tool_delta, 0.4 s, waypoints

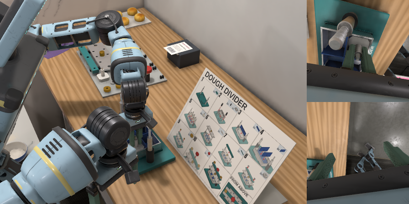R -97 731 593, 0 100 0, -65 0 -76, 110. L -68 895 943, -1 100 0, -88 -1 -48, 15. Base. Camera 1789, -1 61 79, 100 1 0

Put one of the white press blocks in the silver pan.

R500500500 L500500514500500500485 B500500500
